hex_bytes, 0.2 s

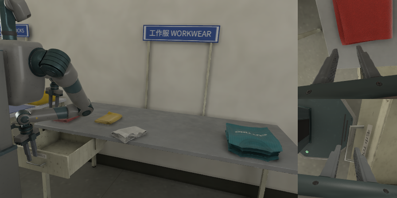R -664 630 1105, 4 99 13, 28 -14 95, 32. L -748 469 1582, -12 99 3, 95 12 -29, 45. Base. Camera 1375, 1 22 98, 100 -5 0

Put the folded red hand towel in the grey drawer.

7FF8756D0988802803C0A88B8317EF800800800A61800800800
